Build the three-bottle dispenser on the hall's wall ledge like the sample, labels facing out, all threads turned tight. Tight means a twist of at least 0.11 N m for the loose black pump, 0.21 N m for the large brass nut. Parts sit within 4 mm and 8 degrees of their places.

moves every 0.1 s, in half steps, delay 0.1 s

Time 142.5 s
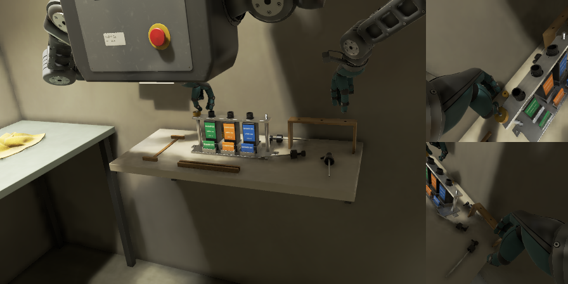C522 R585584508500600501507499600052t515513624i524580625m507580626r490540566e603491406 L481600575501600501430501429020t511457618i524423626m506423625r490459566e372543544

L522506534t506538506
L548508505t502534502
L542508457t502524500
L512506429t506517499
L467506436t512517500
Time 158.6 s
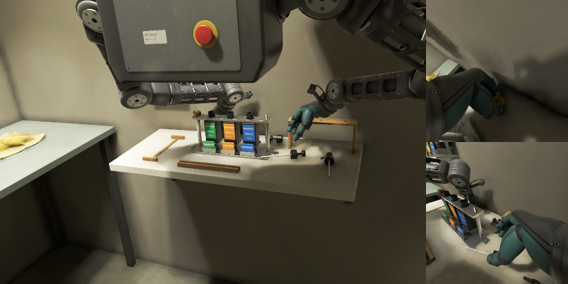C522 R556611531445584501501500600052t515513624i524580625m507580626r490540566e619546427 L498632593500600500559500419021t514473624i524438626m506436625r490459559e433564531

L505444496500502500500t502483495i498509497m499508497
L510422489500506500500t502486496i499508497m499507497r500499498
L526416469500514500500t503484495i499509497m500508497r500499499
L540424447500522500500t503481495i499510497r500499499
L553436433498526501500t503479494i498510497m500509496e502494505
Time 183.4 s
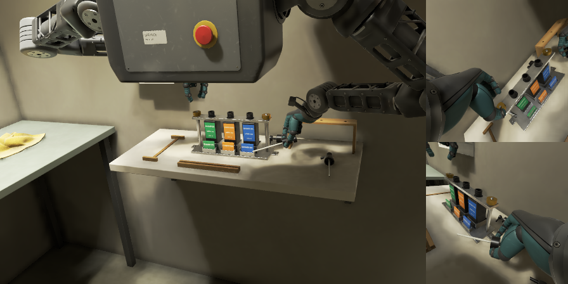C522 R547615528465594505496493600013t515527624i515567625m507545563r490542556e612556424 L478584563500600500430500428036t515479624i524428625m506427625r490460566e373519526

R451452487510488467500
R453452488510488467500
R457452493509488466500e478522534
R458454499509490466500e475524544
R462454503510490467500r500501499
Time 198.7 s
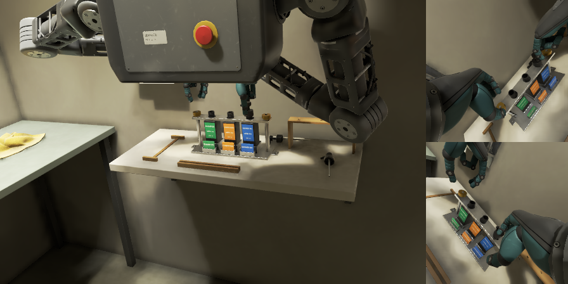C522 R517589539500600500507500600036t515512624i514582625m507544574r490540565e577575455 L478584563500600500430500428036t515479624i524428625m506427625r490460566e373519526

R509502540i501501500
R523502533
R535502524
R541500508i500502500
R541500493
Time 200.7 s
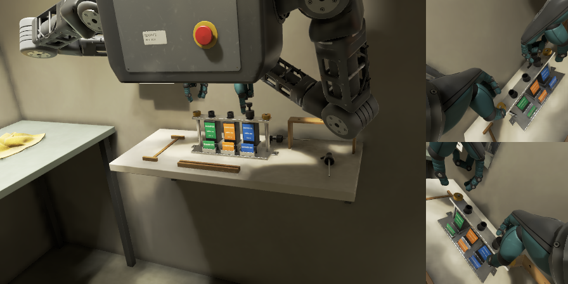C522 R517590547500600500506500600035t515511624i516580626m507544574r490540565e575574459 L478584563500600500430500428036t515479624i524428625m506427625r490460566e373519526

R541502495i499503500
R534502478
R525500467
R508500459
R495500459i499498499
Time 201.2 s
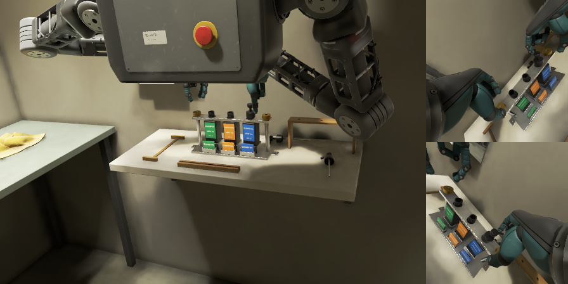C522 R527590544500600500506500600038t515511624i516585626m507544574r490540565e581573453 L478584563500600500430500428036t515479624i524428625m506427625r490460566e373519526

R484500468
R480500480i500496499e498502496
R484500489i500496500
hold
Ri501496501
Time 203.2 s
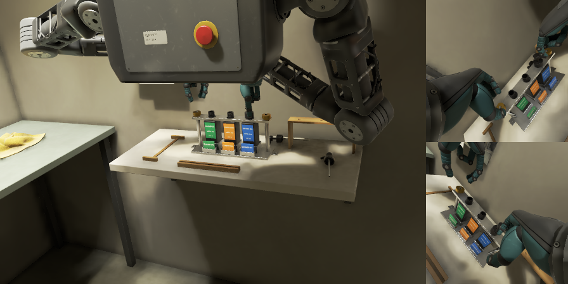C522 R521590537500600500508500600036t515511624i513582625m507544574r490540565e579575451 L478584563500600500430500428036t515479624i524428625m506427625r490460566e373519526

R482500504i503500500
R483500505i504500500
R481500506
R481500506i505501501
R497500499500500500500
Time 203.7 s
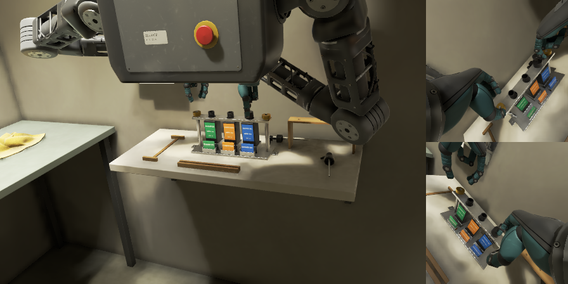C522 R519590538501600500509500600035t515511624i513580625m507544574r490540565e577575452 L479584563500600500430500428036t515479624i524428625m506427625r490460566e373519526

R497500499i505504501
Ri505503501
Ri504503501
hold
Ri503504500
hold
Lt500503501i499496502m500503499
Ri503505500 Lt500512502i497485503m499516489
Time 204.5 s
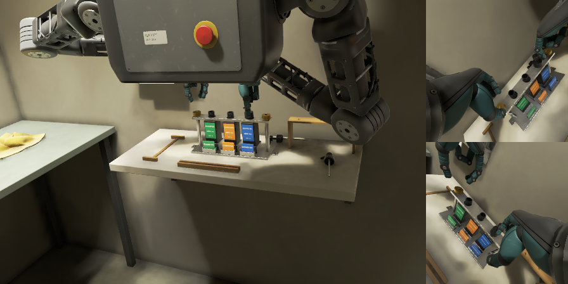C522 R520590538501600500510500600036t515511624i516581626m507544574r490540565e578575452 L478584563500600500430500428036t515479624i524428625m506427625r490460566e373519526

Lt500524501i495478501m499527471
Ri502505500 Lt500528498i494475497m500523461
Lt500521497i494481496m501512466
Ri502505500 Lt500511497
Lm500502492
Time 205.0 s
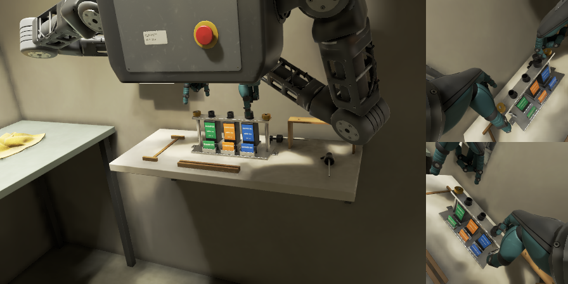C522 R520590537501600500510500600036t515511624i516581625m507544574r490540565e578575452 L478584563500600500430500428066t515508624i517398625m506456585r490460566e373519526

Ri502506500 Lm500500495
Lm500500496
hold
Le501486506
Le502478510
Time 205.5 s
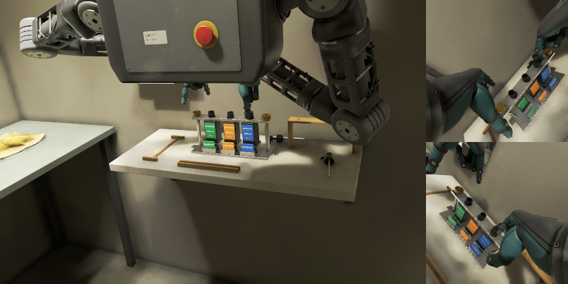C522 R520590537501600500510500600036t515511624i515582625m507544574r490540565e578575452 L478584563500600500430500428072t515512623i516394624m506457575r490460566e373519526

hold
Ri502506500 Le501482508
hold
Le501484506
hold
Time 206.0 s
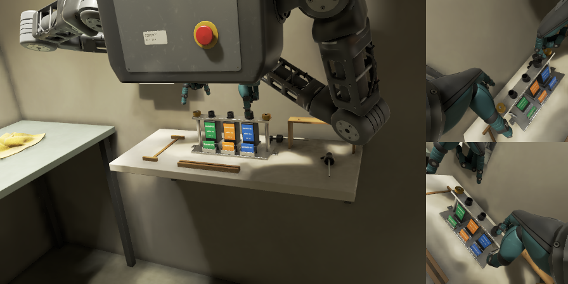C522 R520590537501600500510500600036t515511624i515582625m507544574r490540565e578575452 L478584563500600500430500428072t515512623i516394624m506457574r490460566e373515528

Le503484507
hold
hold
Ri503506500
hold
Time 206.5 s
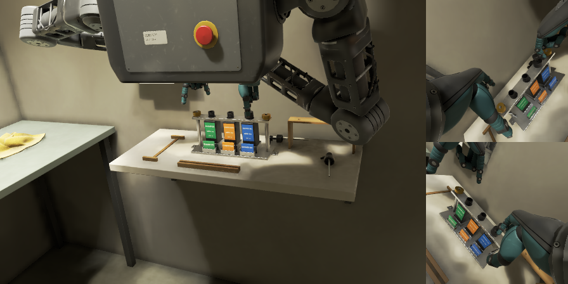C522 R520590537501600500510500600036t515511624i515582625m507544574r490540565e578575452 L478584563500600500430500428072t515512623i516394624m506457574r490460566e374512529

hold
R504484500 L505480498500502500500t500484502i500510502
R518468496 L509466496t500483502i500512502
R546466486 L507472497499502498500t500485501i500513501
R572476470i499499500 Lt500490500i500511500
R589486459i498496500 Lt500490500i500511500
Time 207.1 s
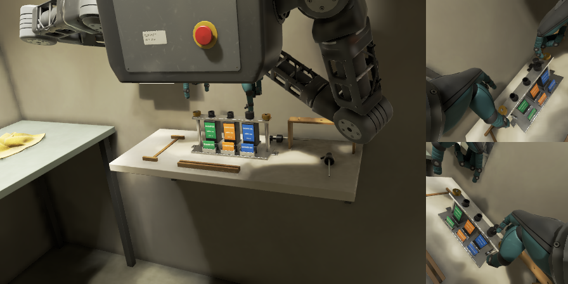C522 R524585536501600500509500600039t515511624i518588625m507544574r490540565e581574451 L479579563500600500430500429049t515496625i516407626m506457574r490460566e374511529

R595492458500498500500i498495500 Lt500488500i500511500
R596498460 Li500511500
R598498465498498501500e574456426 Lt500494499i500506499m500500499
R601498475 Lt500499500i500503500m500499500
R603496485 Lt500496499i500507499m500500499
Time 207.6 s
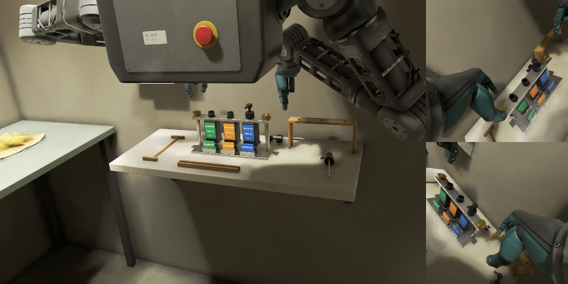C522 R549583526500600500507500600037t515511624i515583625m507544574r490540565e600567432 L479579562501600499429500429027t515482625i516423626m506457574r490460566e374511529

R583498485 Lt501485497i501518497m500500497r500500497
R565498484500498500500 Lt500495499i500505499m500501500r500501500
R556498484 Lt499505501i499494501m500500501r500500501
R556498482 Lt499509502m500500502r500500502
R554500478 Lt500506501
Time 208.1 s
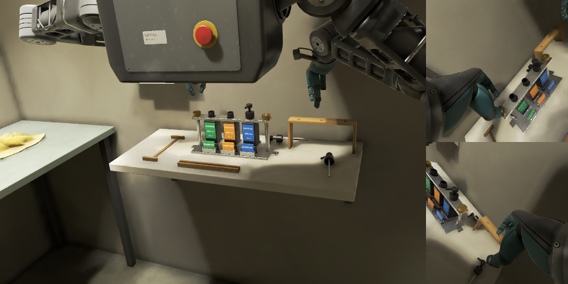C522 R571583521500600500506500600037t515511624i515583625m507544574r490540565e612554418 L479579562501600499429500429017t515476623i516431624m506457573r490460565e374511529

R552500475
R551498473
R551498473
R545498474
R538500472
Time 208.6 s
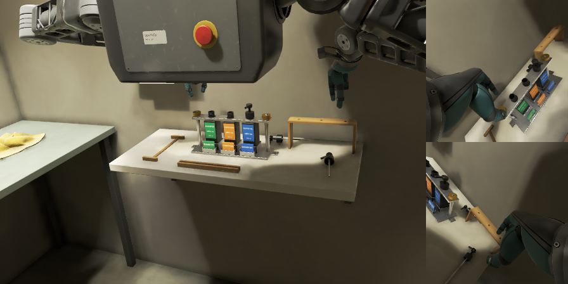C522 R585582515500600500506500600037t515511624i515583625m507544574r490540565e619539406 L480579562501600499429500429025t515481624i515425625m506457574r490460566e374511529

R534500472
R532500473501498502500
R533498475e506440473
R535498469e478498455
R539498459e455536437
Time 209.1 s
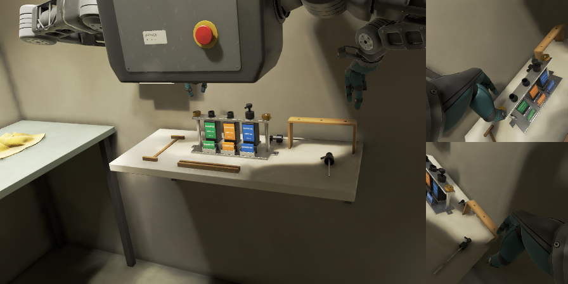C522 R595582507499600500506500600037t515511624i515583625m507544574r490540565e624520398 L480579562501600499429500429025t515481624i515425625m506457574r490460566e374511529

R543500455 Le504492505
R539508465
R529516481
R515514494
hold
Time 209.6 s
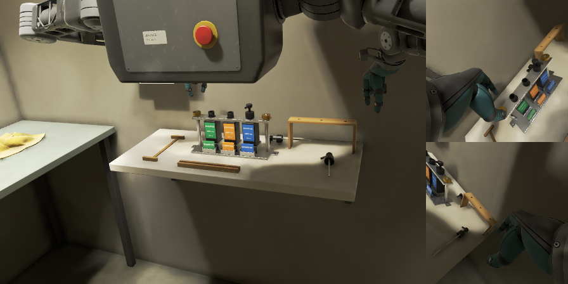C522 R605583498499600500506500600037t515511624i515583625m507544574r490540565e614527384 L479579563501600500429500429025t515481624i515425625m506457574r490460566e374510530

R500500500500498500500
hold
hold
hold
hold
Le504492505
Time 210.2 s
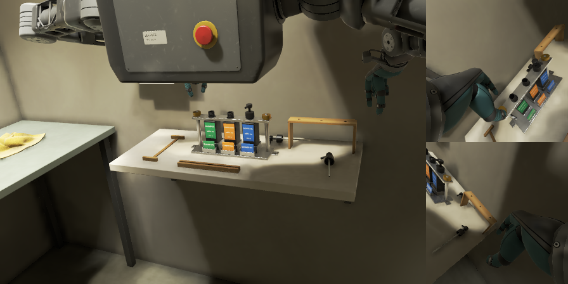C522 R606584498499600500505500600037t515511624i515583625m507544574r490540565e613527384 L479579563501600500429500429025t515481624i515425625m506457574r490460566e374510530

hold
L503498501e506484508
Le504478509
hold
Le502486505
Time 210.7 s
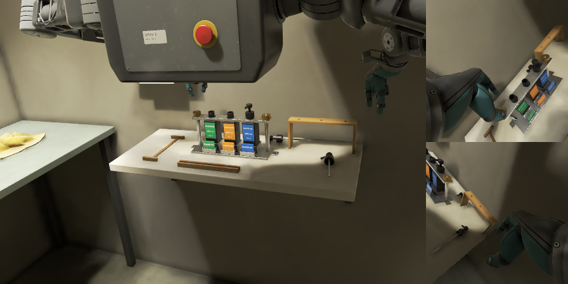C522 R606584498499600500505500600037t515511624i515583625m507544574r490540565e613527384 L480579563501600500429500429025t515481624i515425625m506457574r490460566e375506531

hold
Le506482508
hold
Le503488507
hold
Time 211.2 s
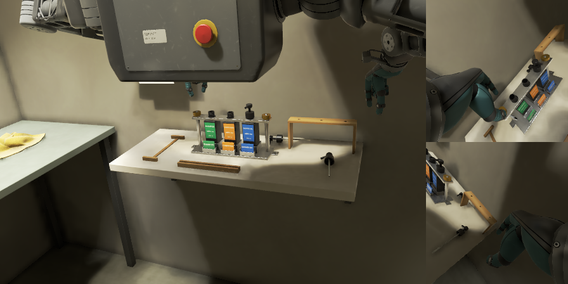C522 R605584498499600500505500600037t515511624i515583625m507544574r490540565e614527384 L480579563501600500429500429025t515481624i515425625m506457574r490460566e376503532

hold
hold
hold
L538504483496512500500
L578506468491524500500
L599510461490530498500e580488572
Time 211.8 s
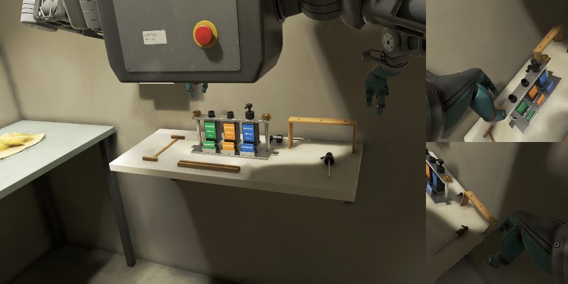C522 R605584498499600500505500600037t515511624i515583625m507544574r490540565e614527384 L480579562500600499429500430025t515481624i515425625m506457574r490460566e378501535

L597516457490530498500e589492568
R500500500 L599518457490530498500e595494563
L599518457489530496500e600496554
L600516458489530496500e601504545
L597518457489530496500e604504537
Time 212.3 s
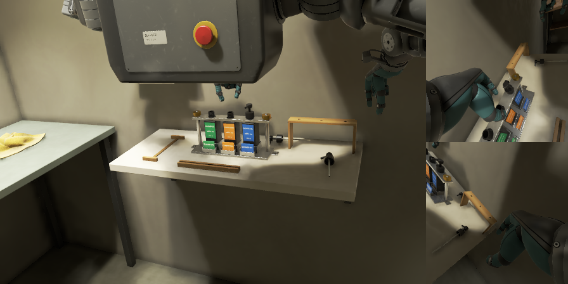C522 R606584498499600500505500600037t515511624i515583625m507544574r490540565e614527384 L509583550500599489411495455025t515481624i515425625m506457574r490460566e403499553

L599518457489530496500
L600518458490530498500
L600518458490528498500
L597516457489528496500e606510508
L597516457489530496500e604518498
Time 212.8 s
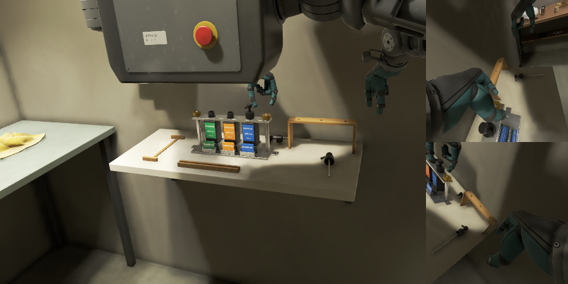C522 R606584498499600500505500600037t515511624i515583625m507544574r490540565e614527384 L533588539498598480402494479025t515481624i515425625m506457574r490460566e432501560

L598518459491530495500e596538490
L600520458491530495500e589560483
L598520459490530498500e586576473
L598522459490530498500e588580461
L593530459492528497500e589576450
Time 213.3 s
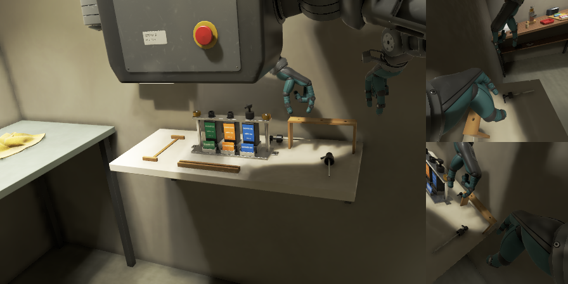C522 R606584498499600500505500600037t515511624i515583625m507544574r490540565e614527384 L560593527495596472400496507025t515481624i515425625m506457574r490460566e459513557

L577550466492524497500e582574442
L559570476494518496500e566580436
L535584489e542588436
L515588495502504499500e521584438
L503574501e511564451
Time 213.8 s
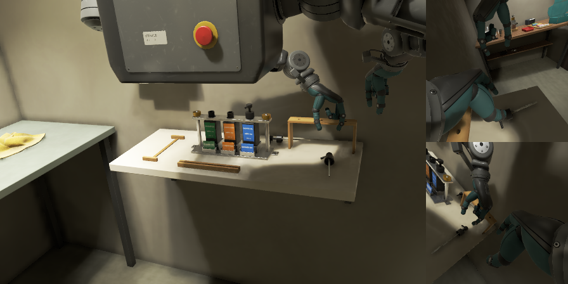C522 R606584498499600500505500600037t515511624i515583625m507544574r490540565e614527384 L581608517490594466404500529025t515481624i515425625m506457574r490460566e478535541

L499552503500500500500
L499526503
hold
L501500502
hold
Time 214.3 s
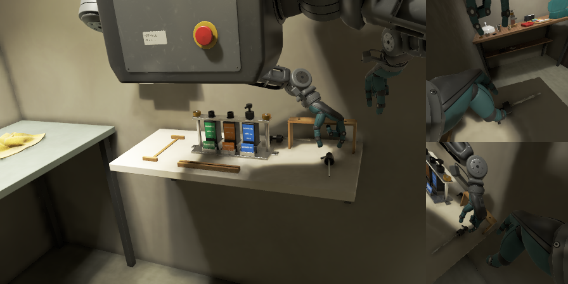C522 R606584498499600500505500600037t515511624i515583625m507544574r490540565e614527384 L581620517489593466405500530025t515481624i515425625m506457574r490460566e481545533

hold
hold
L497514488502500499500
L493530479
L491540480
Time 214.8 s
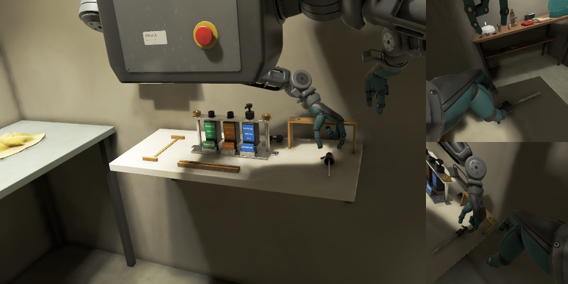C522 R606584498499600500505500600037t515511624i515583625m507544574r490540565e614527384 L581621517490594467405500530025t515481624i515425625m506457574r490460566e480545533

L497538488499498498500
L499536494
L498532496
L500518500
hold
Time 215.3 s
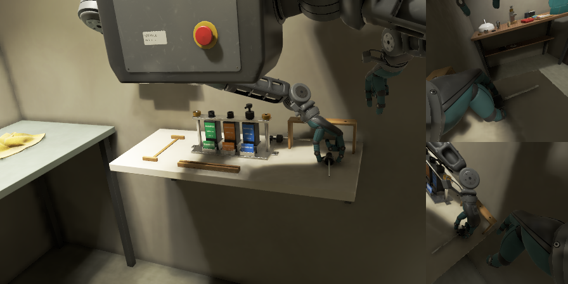C522 R606584498499600500505500600037t515511624i515583625m507544574r490540565e614527384 L580631514491594467404501529025t515481624i515425625m506457574r490460566e481550528

hold
Lt500494500i500505500
hold
Li500505500
Lt500495500i500506500
Lt500496500i500506500
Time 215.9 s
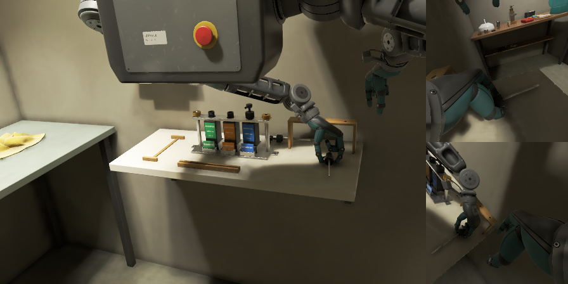C522 R606584498499600500505500600037t515511624i515583625m507544574r490540565e614527384 L580631514491594467404501529019t515477625i515429626m506457574r490460566e481550527

Lt500496500i500506500
Lt500496499i500505499
Lt501489497i502511497m500500498r500500498
Lt501482494i502517494m500500497r500500497
Lt502481494i503518494m500500497
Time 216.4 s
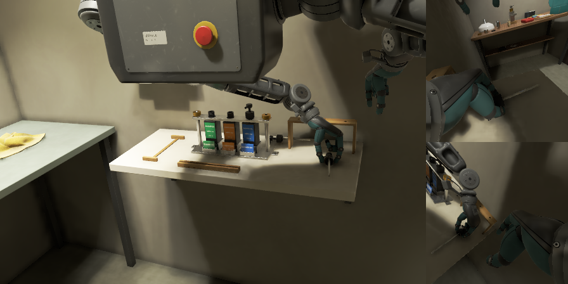C522 R606584498499600500505500600037t515511624i515583625m507544574r490540565e614527384 L580631514491594467404501529014t515474625i515433626m506457573r490460566e481550527

Lt501481494i502518494m500500497r500500497
Lm500500497r500500497
Lm500500497
Lm500500497r500500497
hold
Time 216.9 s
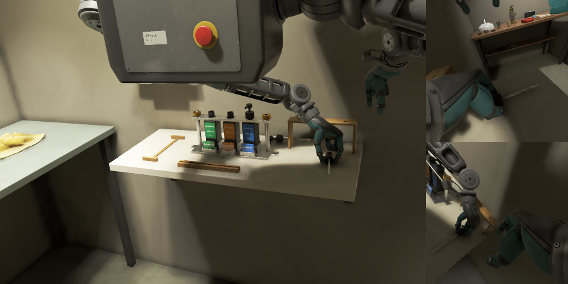C522 R606584498499600500505500600037t515511624i515583625m507544574r490540565e614527384 L580631514491594467404501529012t515473624i515434625m506457568r490460561e481550527

L500498500m500500497r500499497
L496480500503500501500
L487462501507498501500
L467456504514494502500m500499498r500499498
L445458504521490504500e430468570
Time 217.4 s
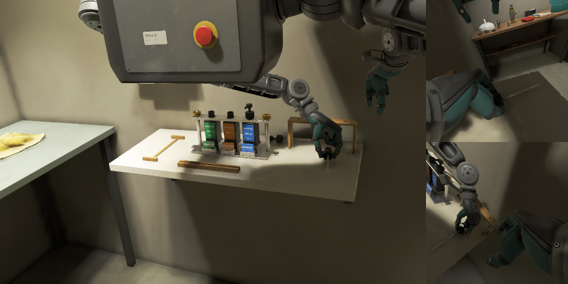C522 R606584498499600500505500600037t515511624i515583625m507544574r490540565e614527384 L578626514490595470404499528012t515473624i515434625m506456565r490459557e478548532

L429456503528488503500e426456570
L422454502530486504500
L419452500533486505500
L417454499534486507500
L418454501534484507500
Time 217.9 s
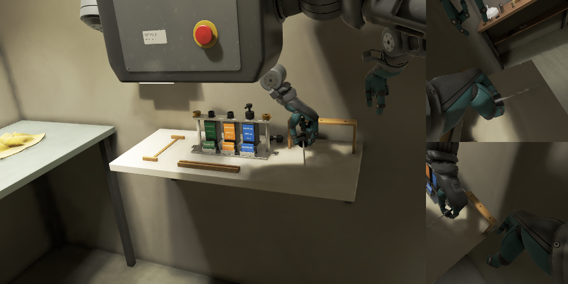C522 R606584498499600500505500600037t515511624i515583625m507544574r490540565e614527384 L558614516489599497402489515013t515473624i515434625m506456563r490458556e460536549

L419454505535484504500
L420454507535486504500
L422454510536486506500
L425454518534484509500e477476512
L430456524534484509500e483474512
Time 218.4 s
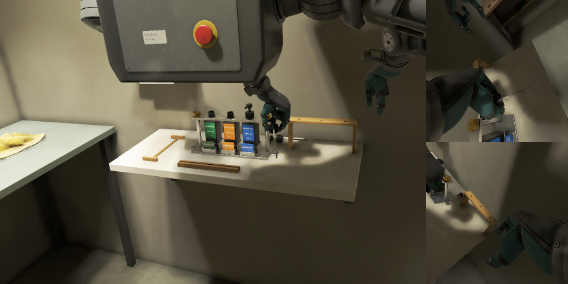C522 R606584498499600500505500600037t515511624i515583625m507544574r490540565e614527384 L536602520483595526401484496013t515473624i515434625m506456563r490458556e446530555

L432458530536484506500e485472511
L435458535536484506500
L440458542536486508500
L442458547534486509500
L445458555534484507500e488468507
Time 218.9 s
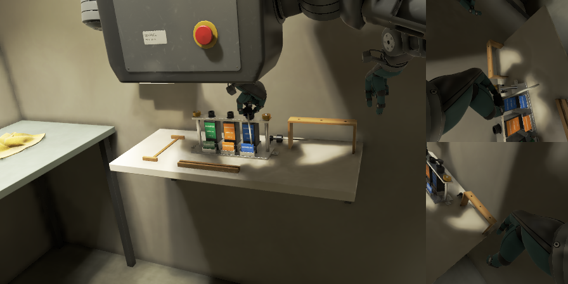C522 R606584498499600500505500600037t515511624i515583625m507544574r490540565e614527384 L519591529474583550404483478013t515473624i515434625m506456563r490458556e441523558

L448458560536484506500
L451458563536484508500
L452458565536484508500
L452458565536484506500
L452458565536486506500e480468504
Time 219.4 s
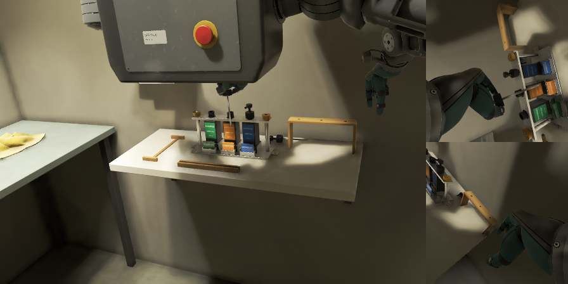C522 R606584498499600500505500600037t515511624i515583625m507544574r490540565e614527384 L505578546461561569409488460012t515473624i515434625m506456563r490458556e436515559

L454460564534486507500e482466504
L458462562533486505500e481472502
L465480550526488504500e485486500
L479504531516492502500e496500500
L489512516509496500500
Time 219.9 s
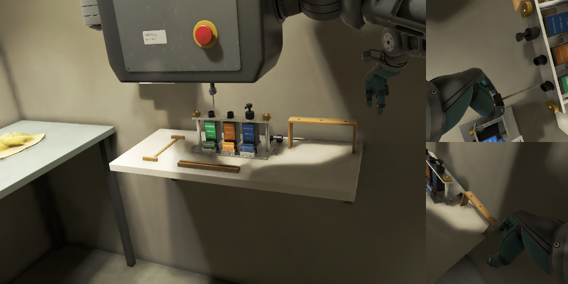C522 R605584498499600500505500600037t515511624i515583625m507544574r490540565e614527384 L492568563449536578416498446012t515473624i515434625m506456563r490458556e430508560

hold
L500502500
hold
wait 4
L496504500501498502500
L491506500
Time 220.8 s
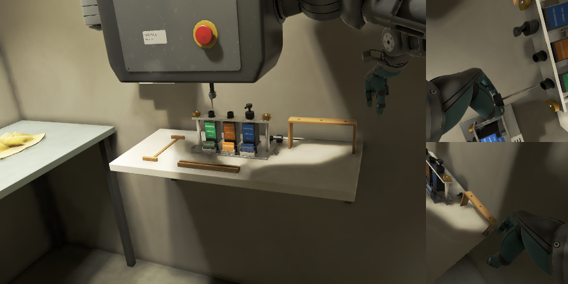C522 R606584498499600500505500600037t515511624i515583625m507544574r490540565e614527384 L491569565449534579416500445012t515473624i515434625m506456563r490458556e430509560

L492508501503498501500
L496508502
L500510500
L500510500
L500510500
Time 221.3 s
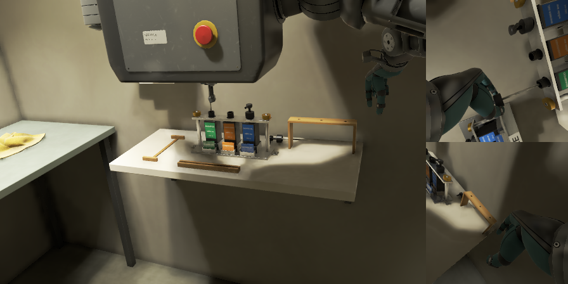C522 R606584498499600500505500600037t515511624i515583625m507544574r490540565e614527384 L490572565447533578417500444012t515473624i515434625m506456563r490458556e430511560

L500510500
L500508500
hold
L500502500
hold
hold
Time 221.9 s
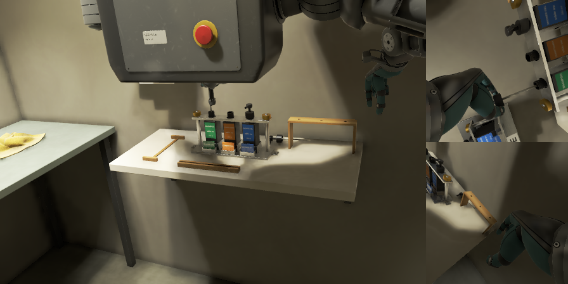C522 R606584498499600500505500600037t515511624i515583625m507544574r490540565e614527384 L490574565447533578417500444012t515473624i515434625m506456563r490458556e431512560

L500520500
L500540500
L500554500
L500560500e498550490
L500558500e487558486
